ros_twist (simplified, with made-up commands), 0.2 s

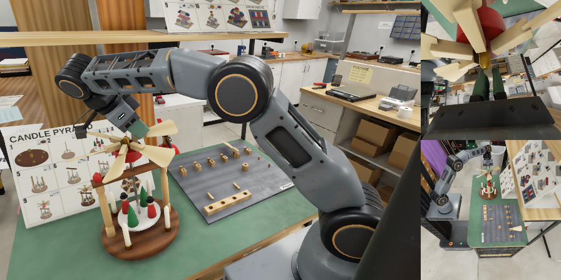R 483 281 347, 10 -58 -81, 99 9 5, 11. Base. Camera -103 389 622, 78 -42 -47, -47 -88 2

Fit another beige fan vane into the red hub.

twist: {linear: {x: 0.004, y: -0.002, z: -0.023}, angular: {x: 0.00, y: 0.00, z: 0.00}}
gripper: {position: 0.000}
cmd_vel: {linear: {x: 0.000, y: 0.000}, angular: {z: 0.00}}
